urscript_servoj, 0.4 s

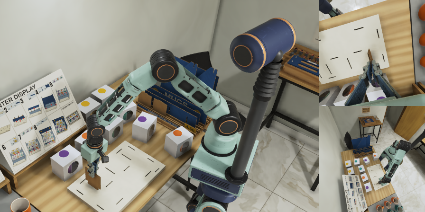R joints -28 43 5 100 -11 34 54, 480 266 95, 7 0 -100, 23 97 1, 3. Torso joints 444. Base. Camera -108 1189 1388, 26 -72 -64, -91 -40 9
servoj([-0.4853, 0.7456, 0.0933, 1.7497, -0.1846, 0.5996, 0.9365])
rq_move(250)
set_torso([0.444])
set_base([0.000, 0.000, 0.0000])

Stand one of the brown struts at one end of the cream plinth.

servoj([-0.4668, 0.7480, 0.0971, 1.7448, -0.1870, 0.6015, 0.9133])
rq_move(255)
